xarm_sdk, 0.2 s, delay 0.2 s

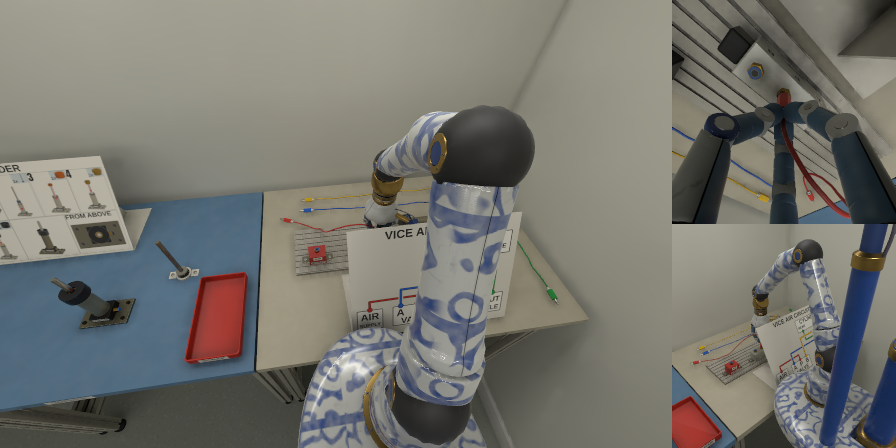R 483 -47 107, 1 0 -100, -25 97 0, 1, tips 0 -9 147, 8 4 147, -7 4 147. Base. Head -8 50. Camera 15 140 735, 64 -9 -76, -14 -99 0
arm.set_servo_cartesian([483.1, -47.3, 107.3, -179.8, 0.4, -165.7])
arm.set_gripper_position(5)
arm.move_thumb(0.0, -8.7, 146.8)
arm.move_index(8.2, 3.6, 146.8)
arm.move_middle(-6.5, 3.7, 146.7)
base.move(0.0, 0.0, 0.0)
head.move(-8.0, 49.9)

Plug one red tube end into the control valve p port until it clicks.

arm.set_servo_cartesian([482.1, -47.9, 104.2, -179.9, 0.1, -165.8])
arm.set_gripper_position(0)
arm.move_thumb(0.0, -4.4, 144.4)
arm.move_index(0.8, 0.7, 143.3)
arm.move_middle(-0.1, 0.2, 143.3)
base.move(0.1, -0.1, 0.0)
head.move(-8.0, 49.8)
